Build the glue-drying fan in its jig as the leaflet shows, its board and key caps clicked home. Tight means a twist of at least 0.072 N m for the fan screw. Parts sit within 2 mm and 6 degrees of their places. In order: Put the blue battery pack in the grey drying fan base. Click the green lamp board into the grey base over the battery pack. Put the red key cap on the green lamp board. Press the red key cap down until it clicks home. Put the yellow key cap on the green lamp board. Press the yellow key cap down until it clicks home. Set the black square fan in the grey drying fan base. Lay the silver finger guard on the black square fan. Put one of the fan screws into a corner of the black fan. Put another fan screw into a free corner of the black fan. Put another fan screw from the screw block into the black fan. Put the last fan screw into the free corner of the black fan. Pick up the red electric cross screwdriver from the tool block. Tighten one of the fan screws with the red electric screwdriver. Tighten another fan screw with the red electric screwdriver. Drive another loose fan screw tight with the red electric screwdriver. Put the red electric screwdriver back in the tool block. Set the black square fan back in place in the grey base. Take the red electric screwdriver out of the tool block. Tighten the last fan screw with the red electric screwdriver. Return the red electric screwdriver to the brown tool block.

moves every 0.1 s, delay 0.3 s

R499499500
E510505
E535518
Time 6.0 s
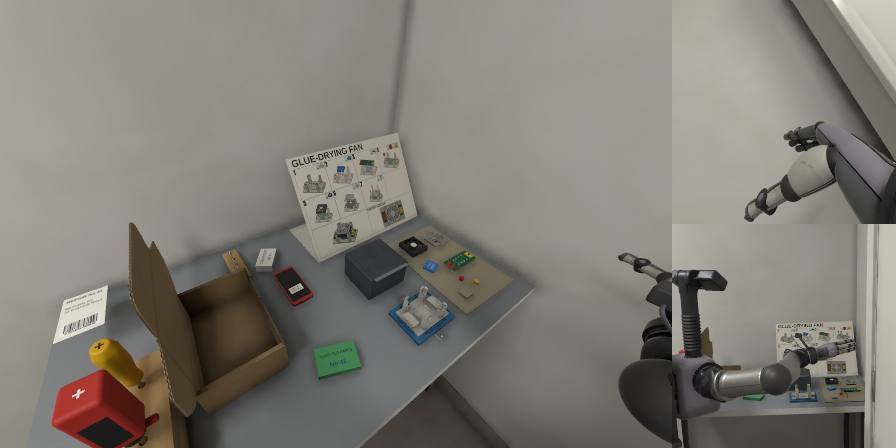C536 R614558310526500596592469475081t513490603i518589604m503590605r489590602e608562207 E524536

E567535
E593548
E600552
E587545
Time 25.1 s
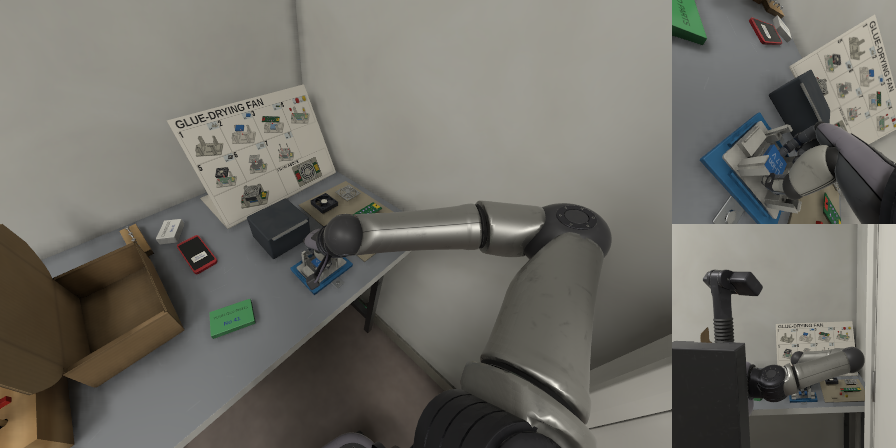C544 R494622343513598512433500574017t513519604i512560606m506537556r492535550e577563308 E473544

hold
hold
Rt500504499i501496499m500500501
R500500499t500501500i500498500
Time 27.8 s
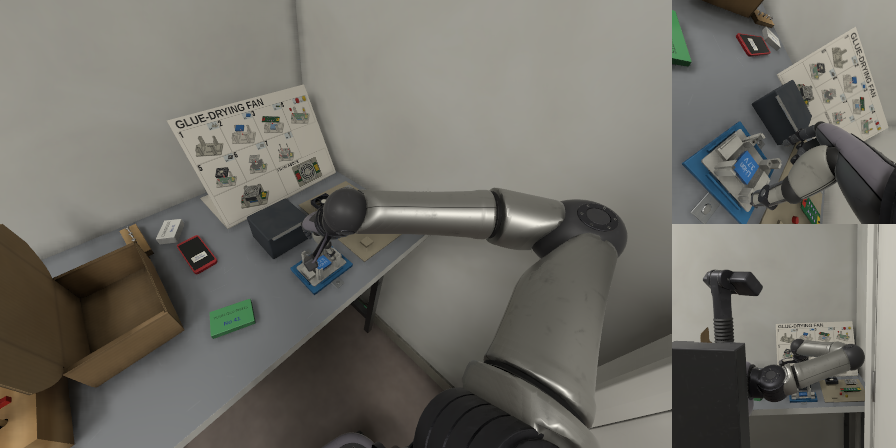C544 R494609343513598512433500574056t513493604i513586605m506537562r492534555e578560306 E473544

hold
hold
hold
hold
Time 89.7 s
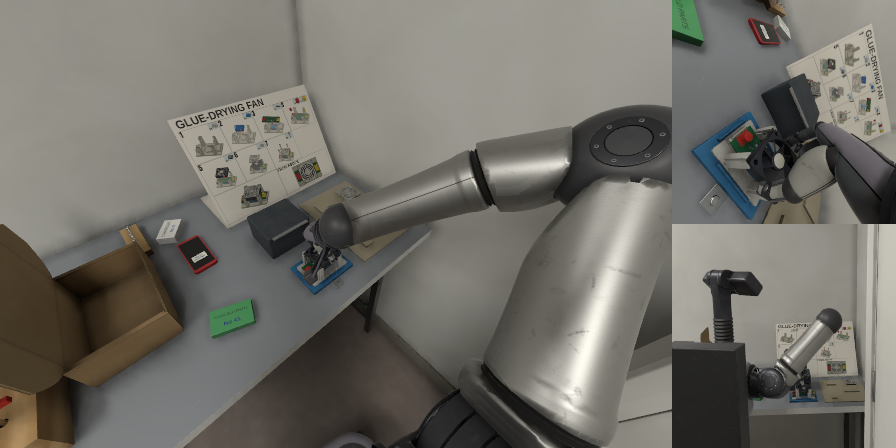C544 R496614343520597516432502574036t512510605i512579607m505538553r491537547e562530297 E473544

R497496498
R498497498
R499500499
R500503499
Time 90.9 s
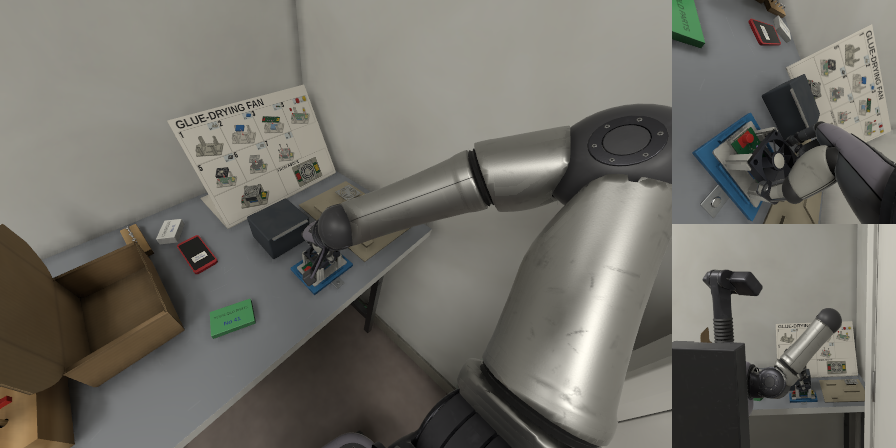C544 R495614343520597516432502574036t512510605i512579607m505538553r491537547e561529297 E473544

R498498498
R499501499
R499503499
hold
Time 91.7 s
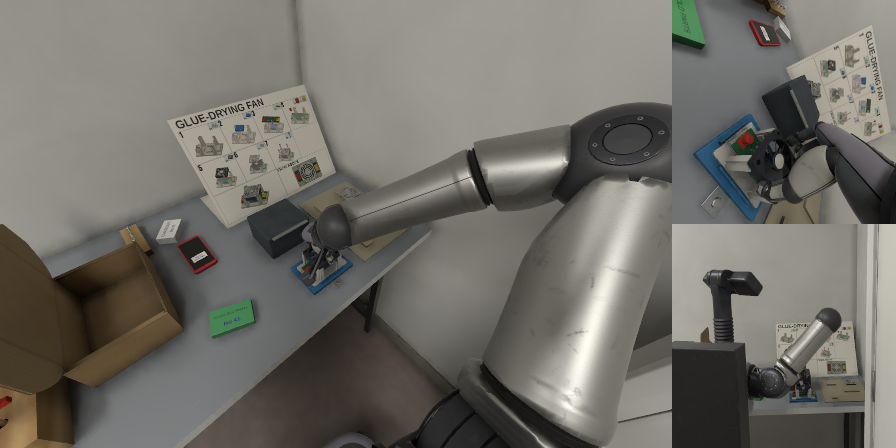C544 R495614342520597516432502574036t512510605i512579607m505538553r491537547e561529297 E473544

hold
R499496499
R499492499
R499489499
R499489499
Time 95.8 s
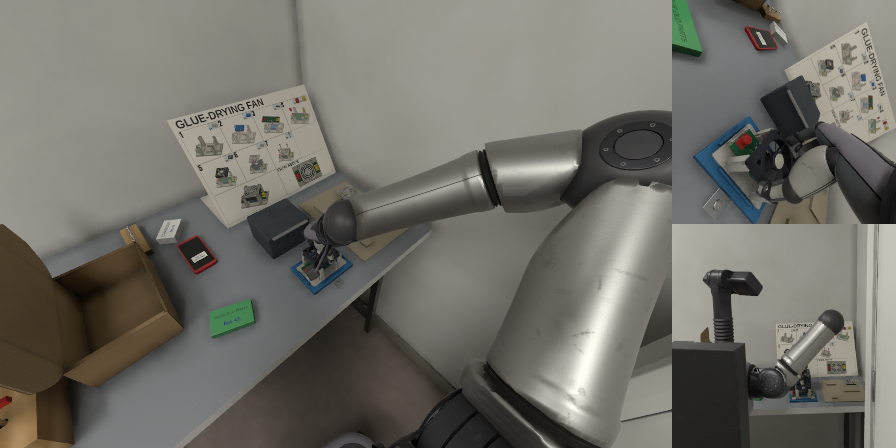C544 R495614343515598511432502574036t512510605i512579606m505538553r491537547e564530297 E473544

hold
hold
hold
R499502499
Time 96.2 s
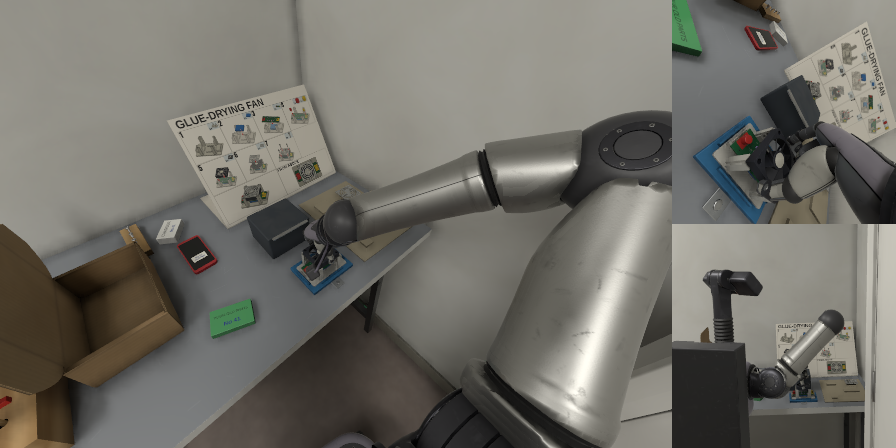C544 R495614343515598511432502574036t513510605i513579606m505538553r491537547e564530297 E473544

R499504499
R499505499
R500505499
R500505499
R500506499
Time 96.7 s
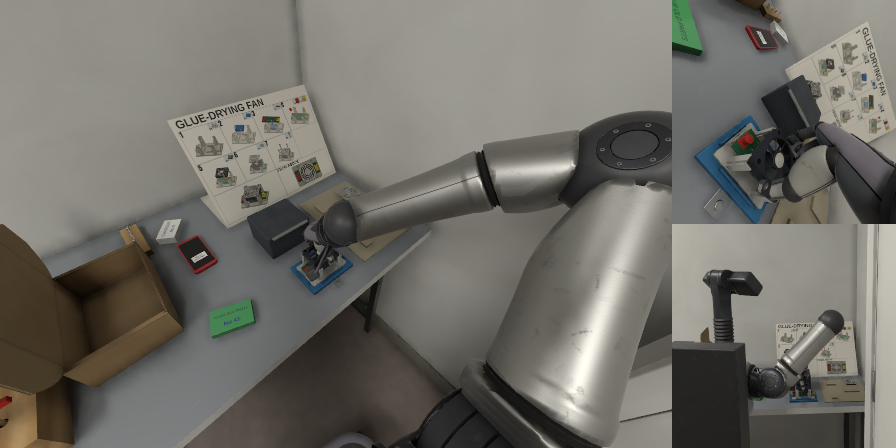C544 R495615343515598512432502574036t513511605i513579606m505538553r491537547e563531297 E473544

R499504500
hold
hold
hold
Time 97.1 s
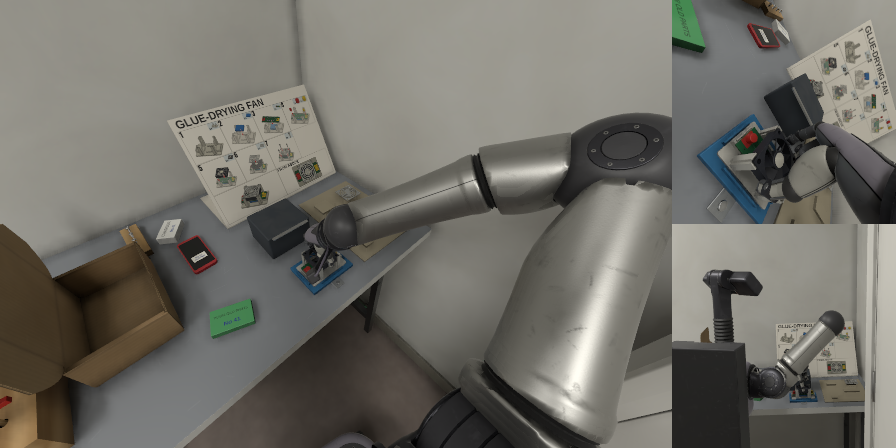C544 R495617342515598511432502574036t513511605i513579606m505538553r491537547e563532298 E473544

Rt500504500i500495501
R500499499t501500500i500500501
R499498499t500499500i500501500
Rt500497500i500502500
Rt500497500i500502499
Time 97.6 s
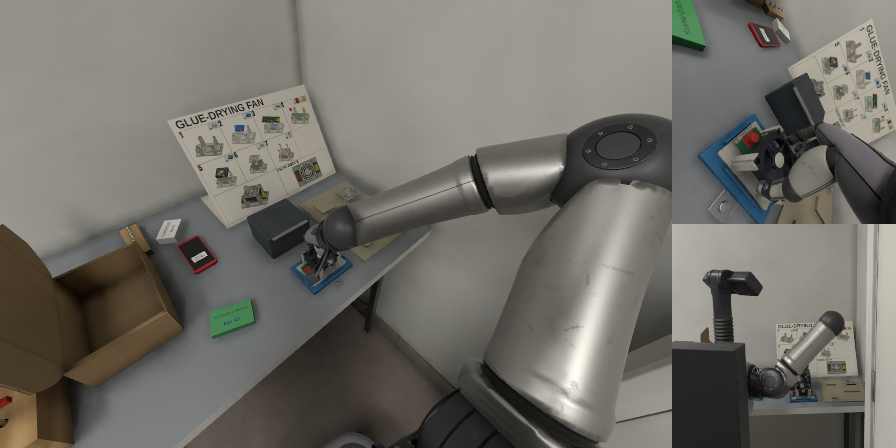C544 R495617343515598511432502574037t513510605i513580606m505538553r491537547e563532298 E473544

hold
Rt500492500m500499503r500499503
R500499500
Ri500503499
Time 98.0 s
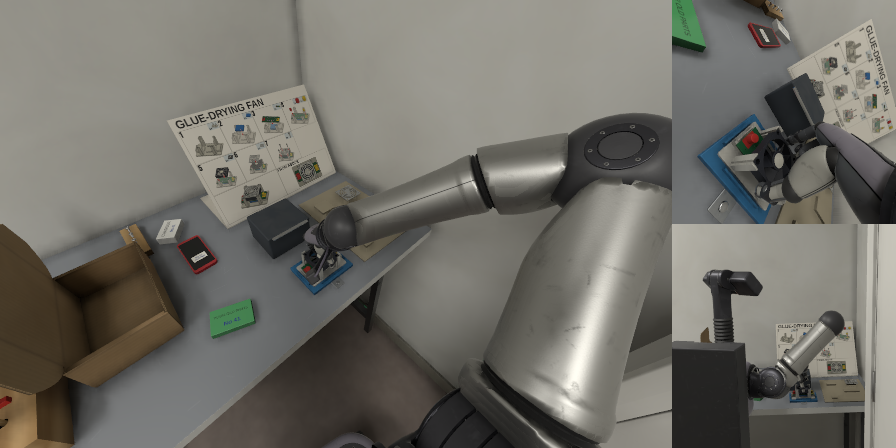C544 R495617342515598511432502574040t513507605i513581606m505538553r491537547e563532298 E473544

Ri500504499
R500492499
R500478500
R502469510501500498500t500499500i500500499m500500503r500499502e504491487
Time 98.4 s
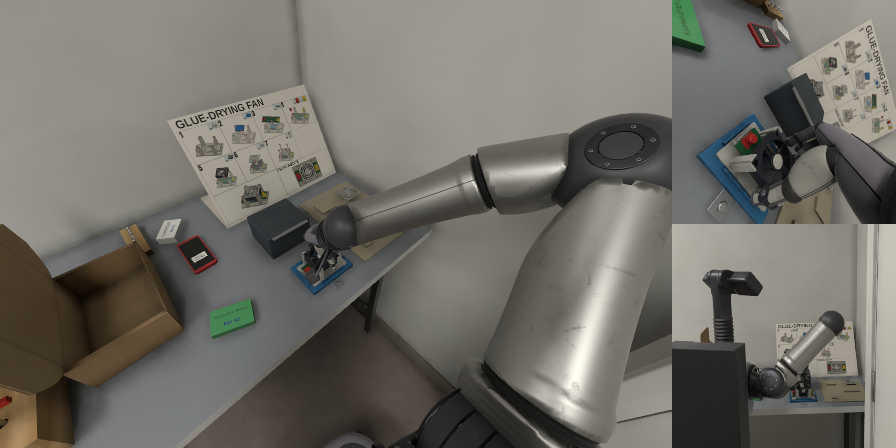C544 R495617343515598511432502574046t513500605i513581606m505537556r491536550e563532298 E473544

R507468527503500496500i500497500m500500505r500499504e502495493
R511475544505501495500i500498499r500499504e498501501
R514484554506501494500t500499500i500501499m500500503r500499503e494504509
R516490558506501494500i500503498r500499502e490507514
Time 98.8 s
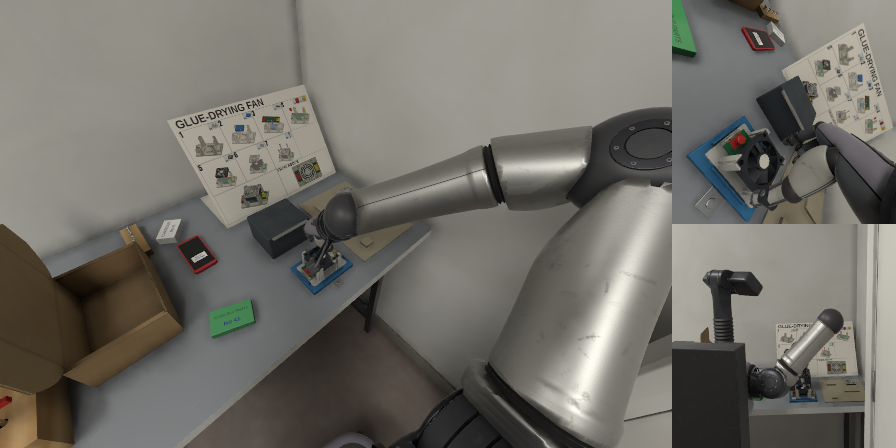C544 R496609346517598513432502574047t513499605i513579607m505537559r491535552e564529295 E473544

R516492560507501493500i500504498m500500501e488509516
R516495560507501493500i500504498m500500501r500500501
R516500560507501493500i500504498
R516506559507501494500i500503498
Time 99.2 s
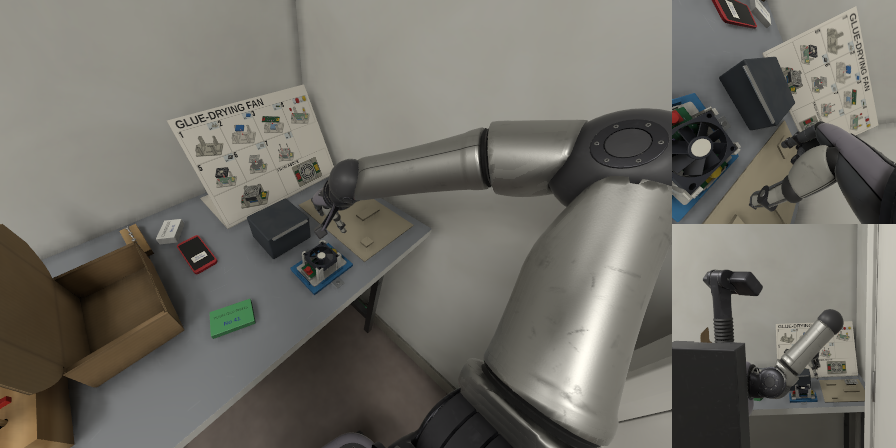C544 R501604365524595519433502575046t513498605i513577607m505537562r491533555e561531299 E473544

R516511559507501494500i500503498
R516515558507501493500i500503498
R516517558507501493500i500504498
R514517554507501494500i500504498
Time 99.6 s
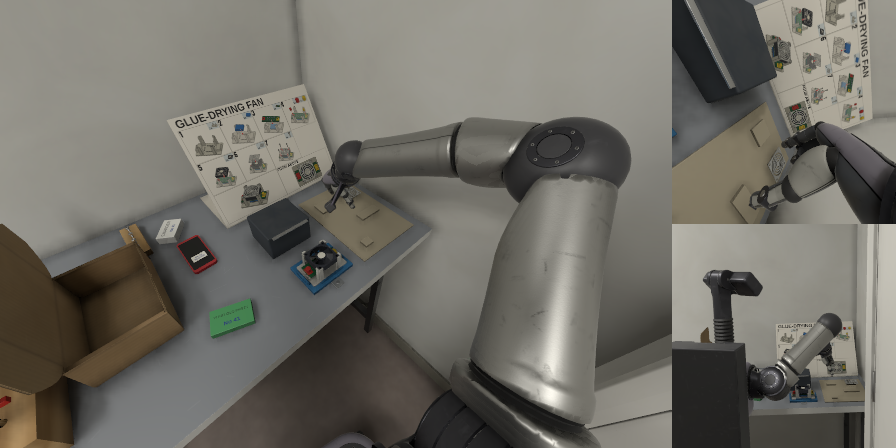C544 R507605386531592525434501576046t513498605i513577607m505537562r491534555e555536306 E473544

R513516549507500495500i500504498
R510515538506500495500i500504498
R507516526i500503498
R503514514i500503498
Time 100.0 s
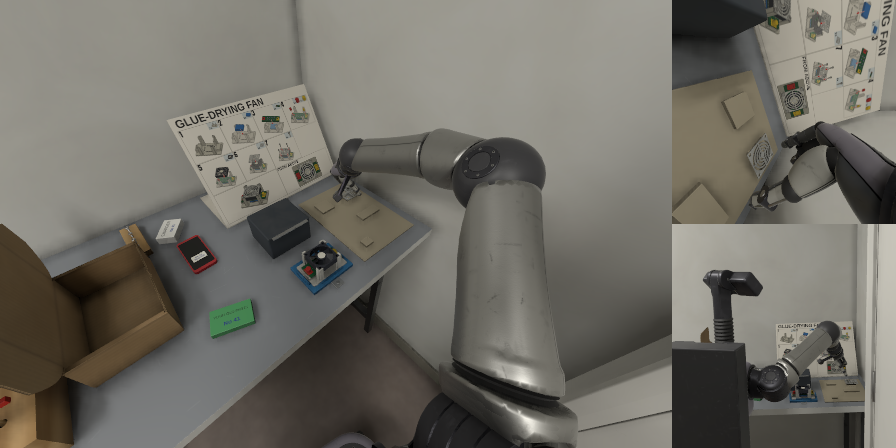C544 R513611405538587531435501576046t513498605i513577607m505537562r491534555e547546314 E473544

Ri500503498
Ri500504498
Ri500504498
Ri500504498
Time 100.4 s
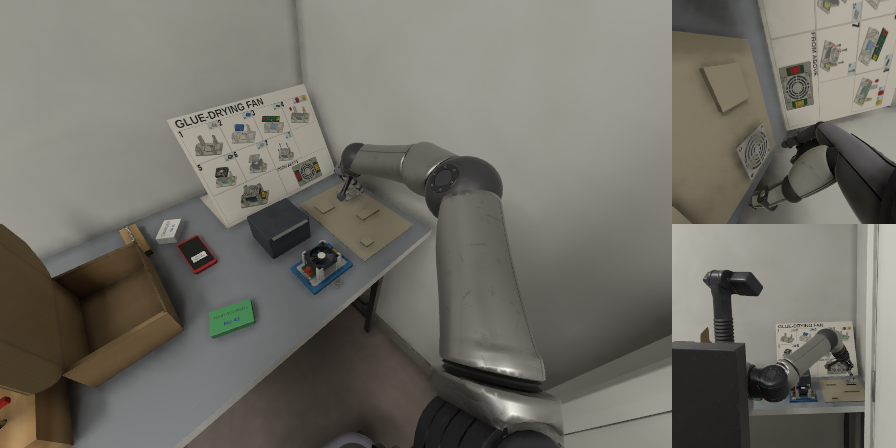C544 R515616412540585534435500576046t513498605i513577607m505537562r491534555e544552317 E473544

Ri500504498
Ri500504498
Ri500503498
Ri500503498
R500498498i500503498
Ri500504498
Ri500504498
Ri500504498
Ri500504498
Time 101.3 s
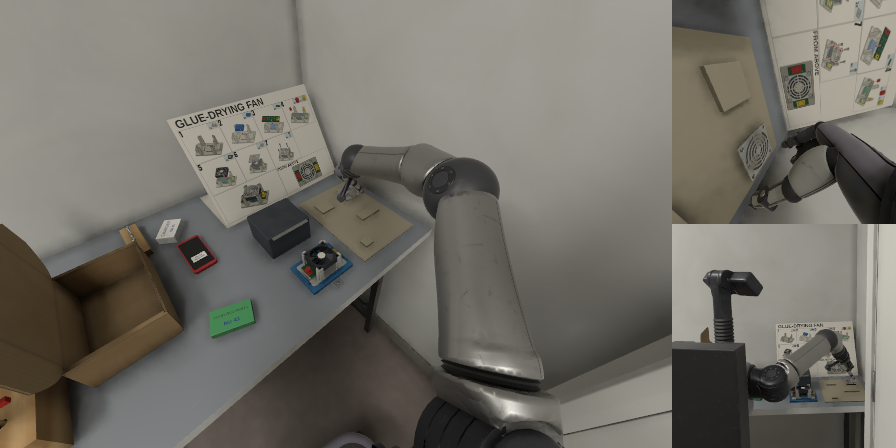C544 R514616412540585534435500576046t513498605i513577607m505537562r491534555e544552317 E473544

Ri500503498
Ri500503498
Ri500503498
Ri500504498
Ri500504498
Ri500504498
Ri500504498
Ri500503498
Ri500503498
Ri500503498
Ri500504498
Ri500504498
Ri500504498
Ri500504498
Ri500504498
Ri500503498
Ri500503498
Ri500503498
Ri500504498
Ri500504498
Ri500504498
Ri500504498
Ri500503498
Ri500503498
Ri500503498
Ri500504498
Ri500504498
Ri500504498
Ri500504498
Ri500504498
Ri500503498
Ri500503498
R498500500i500503498
R494507502501499500500i500504498
R490514504i500504498
R490519505500498500500i500504498
R493520505i500504498
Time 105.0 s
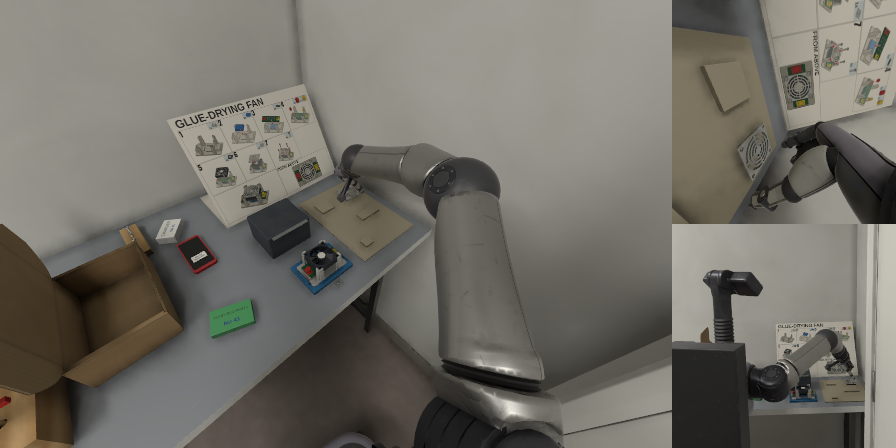C544 R514617413540585534435500576046t513498605i513577607m505537562r491534555e543553318 E473544

R497517504i500503498
R499513502i500503498
Ri500503498
Ri500504498
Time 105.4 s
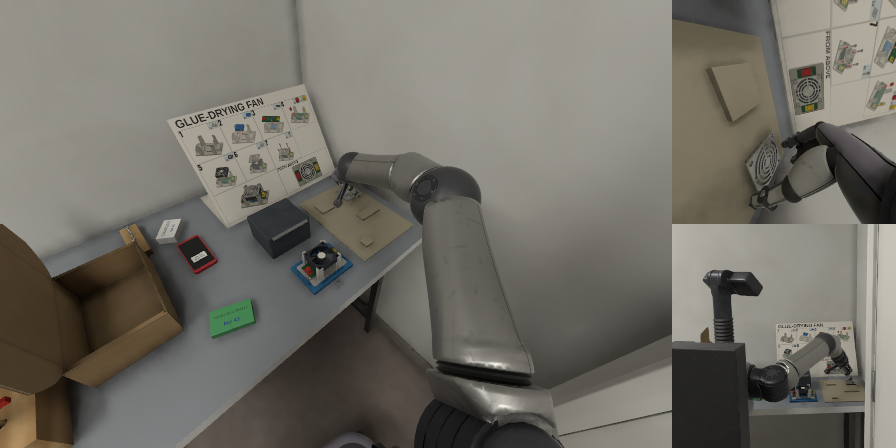C544 R511623414540585535434500575047t513498605i513577607m505537562r491534555e540558320 E473544

Ri500504498
R500499499i500504498
Ri500504498
R500499499i500504498
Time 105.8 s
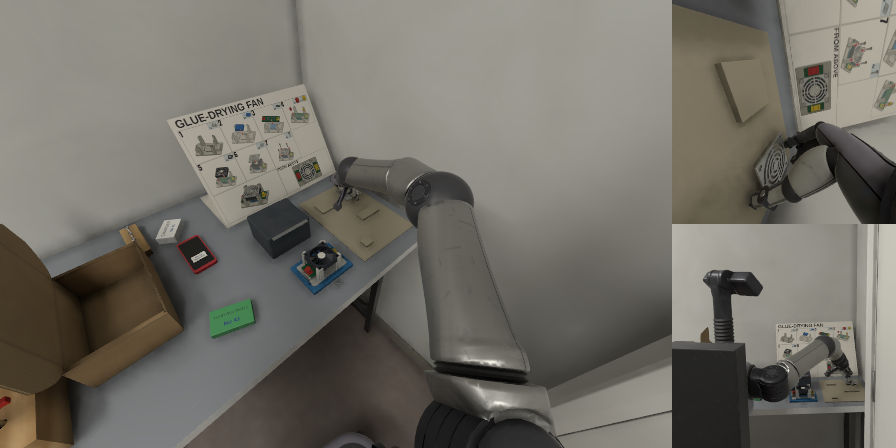C544 R512625415539585535434500575047t513498605i513577607m505537562r491534555e539559320 E473544

Rt500503499i500503498
Ri500503498
Rt500503499i500503498
Rt500505500i500504498
Rt500506500i500504498
Rt500506500i500507498
Rt500501500i500508498
Rt500502501i500502500m500500499r500500499
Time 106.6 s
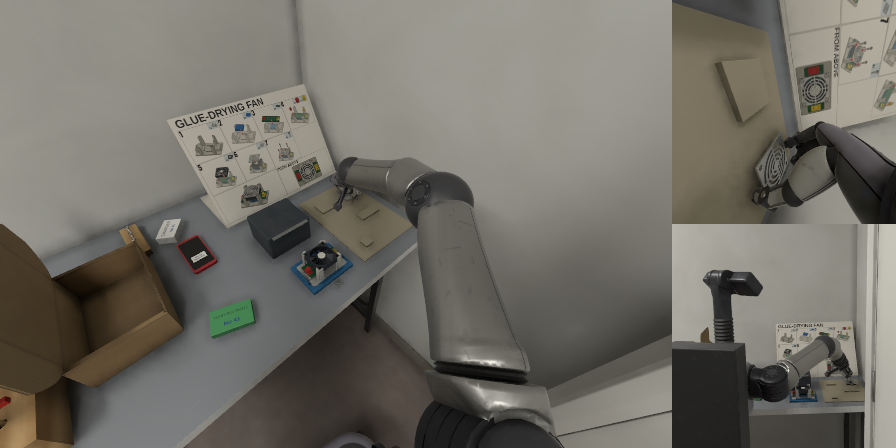C544 R512625415539585535434500575041t513503604i513577607m505537562r491534555e539559320 E473544

Rt500505500i500498500m500500497r500500498
Rt500505500r500500497
Rm500500497
Rt500504500i500497500m500500497r500500498
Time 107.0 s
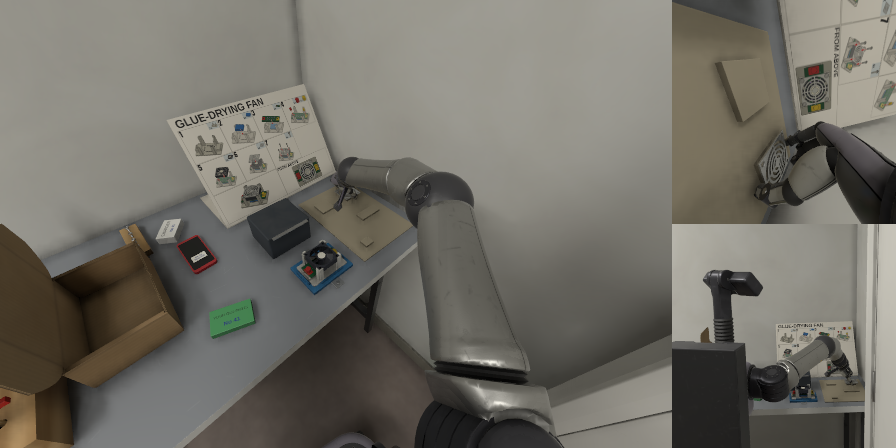C544 R512625415539585535434500575040t513506605i513581606m505537562r491534555e539559320 E473544

Rr500500498
Rm500500498
Rt500504500r500501498
Rt500505500i499497501m500500499
hold
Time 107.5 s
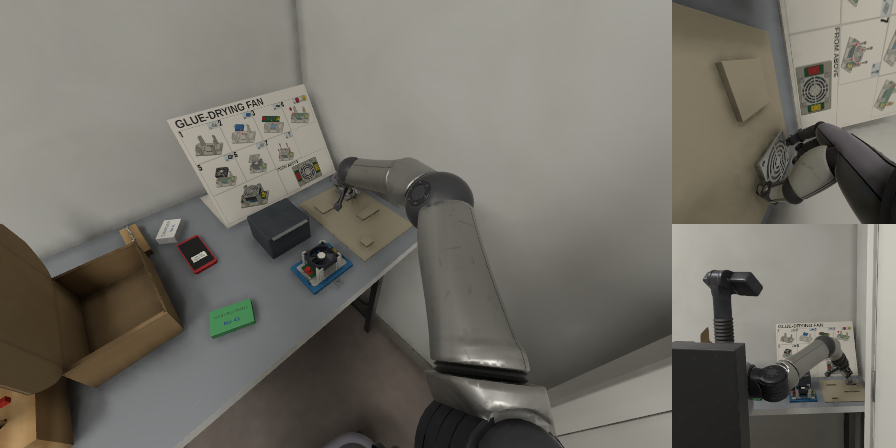C544 R512625415539585535434500575036t513509605i513579606m505537556r491534551e539559320 E473544

hold
R499484497i501496500e506493498
R498471492e511483494
R494464476e514465487
R489467458e514453479
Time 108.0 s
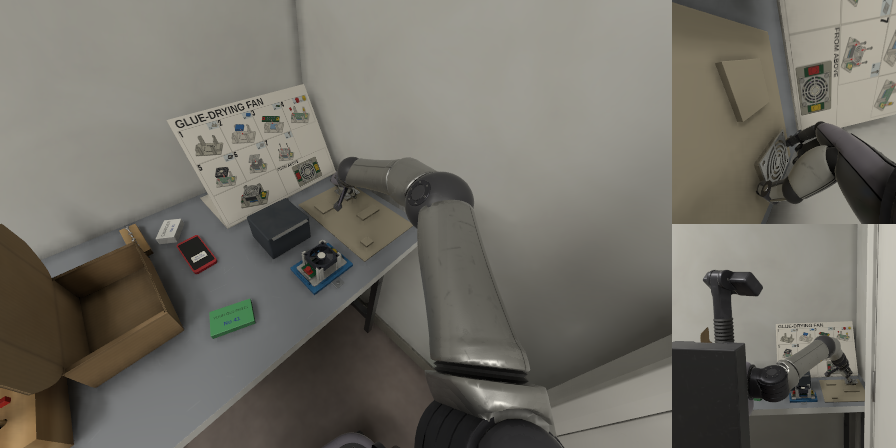C544 R512625415540585535434500575036t512509605i512579606m505537556r491535550e540559320 E473544

R487474444e513448474
R486479437500499500500e512451471
R486482435e512457471
R486483435e512464471
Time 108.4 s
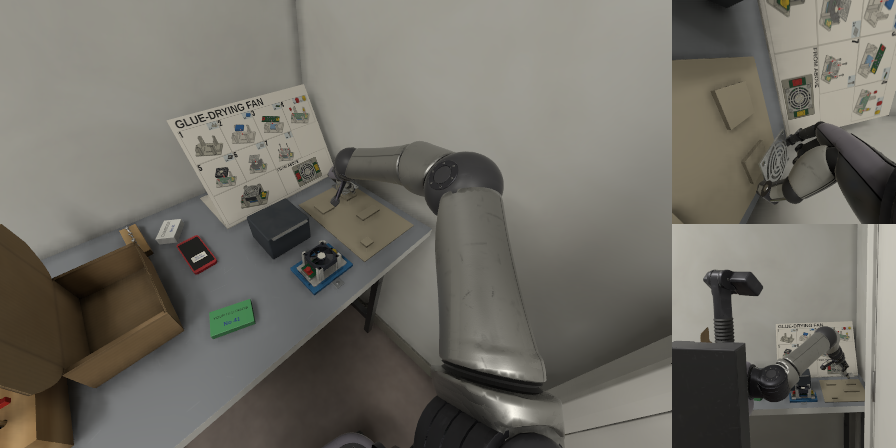C544 R509614404539585535434500575036t512510605i513579606m505537556r491535550e544545314 E473544

R485484435e512469472
R485484435e510473472
R484487435e508476473
R484491434e505479475
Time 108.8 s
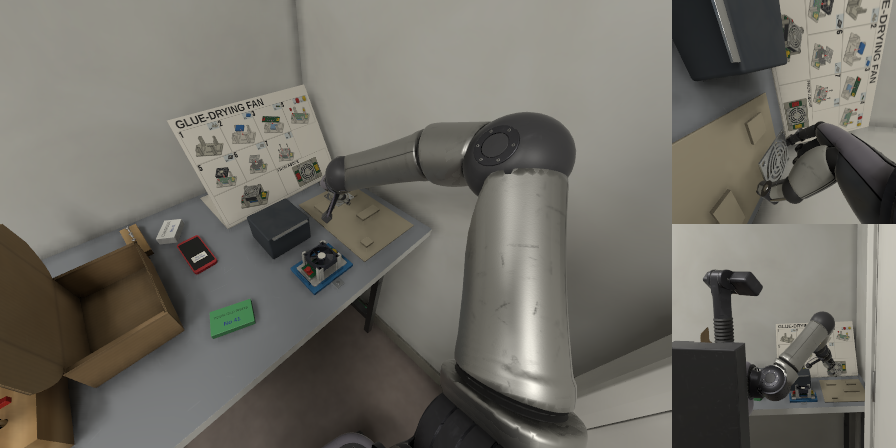C544 R504608383539585536433499574036t512510605i513579606m505537556r491535550e549532304 E473544

R484499434e502483480
R485506436
R486511442
R488513451
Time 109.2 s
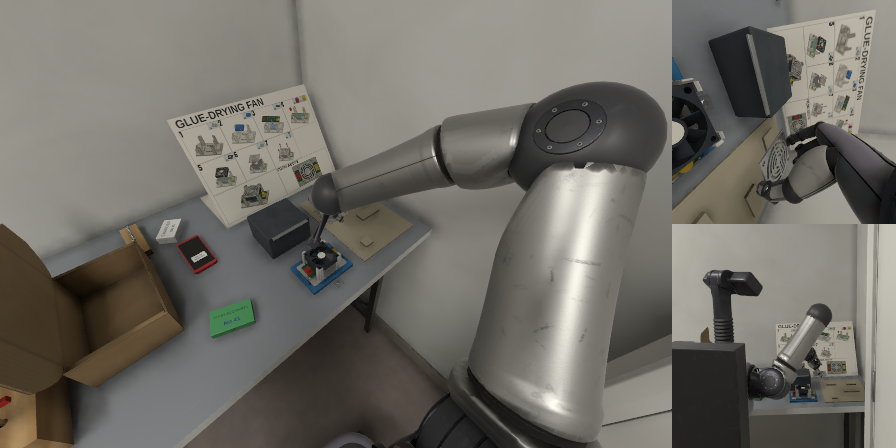C544 R499605361539585536433499574036t512510605i513579606m505537556r491535550e551524296 E473544

R492516466
R495518481
R498514492
R498508497499499500500
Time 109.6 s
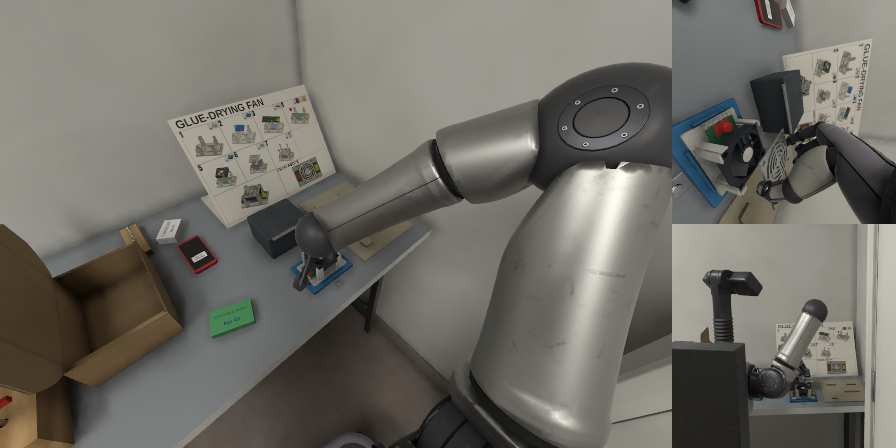C544 R495609344539585536433499574036t512510605i513579606m505537556r491535550e548522294 E473544

hold
hold
Rt501505500i499495501
hold
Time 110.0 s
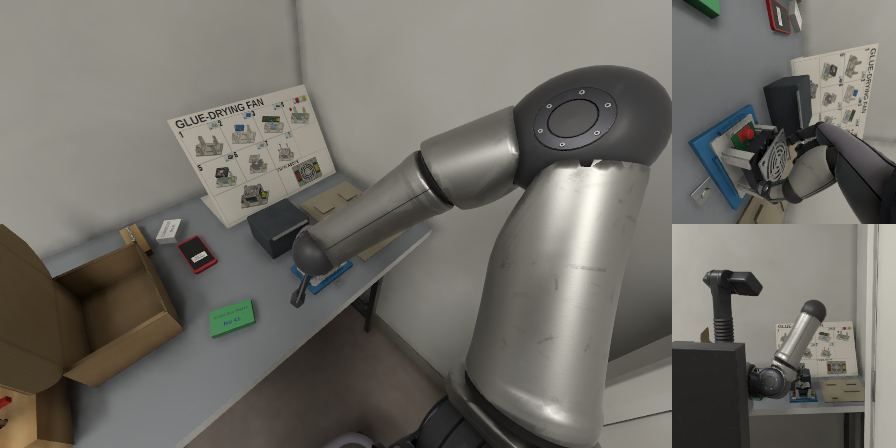C544 R495613342539585535433500574036t512510605i513579606m505537556r491535550e547523295 E473544

hold
hold
R500500500
hold
